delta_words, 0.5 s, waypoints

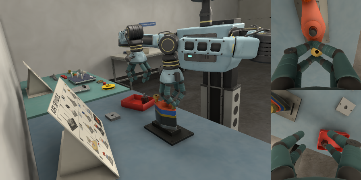R -4 235 924, 0 100 0, -85 0 52, 50, tips 18 -33 131, 19 33 131, -19 33 131, -19 -33 131. L 116 285 706, 0 100 0, 93 0 37, 0, tips 20 -1 126, 19 -9 132, -19 -5 130, -19 4 128. Base. Camera 1297, -3 30 95, 99 11 0

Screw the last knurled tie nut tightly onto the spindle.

R right 0 open 1t500499500i500501500m500500500r500500500 L down 1 away 1 tipaway 0 open 20t499522505i500494499m500490501r500516503 B500500500
